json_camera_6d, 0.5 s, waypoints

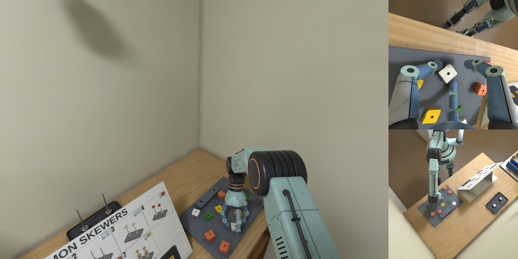R 173 403 747, -2 100 -4, -88 -3 -47, 49, tips 0 -32 146, 29 16 147, -28 16 146. Base. Camera 738, 0 -88 -47
{"arm": {"position": [0.173, 0.403, 0.747], "rotation": [0.475, -0.025, -0.880, -0.880, -0.034, -0.474], "gripper": 0.049, "thumb": [0.000, -0.032, 0.146], "index": [0.029, 0.016, 0.147], "middle": [-0.028, 0.016, 0.146]}, "base": [0.000, 0.000, 0.000]}

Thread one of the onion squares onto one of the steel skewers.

{"arm": {"position": [0.173, 0.398, 0.745], "rotation": [0.475, -0.025, -0.879, -0.880, -0.035, -0.475], "gripper": 0.025, "thumb": [0.000, -0.022, 0.145], "index": [0.016, 0.010, 0.144], "middle": [-0.017, 0.010, 0.144]}, "base": [0.000, 0.000, 0.000]}
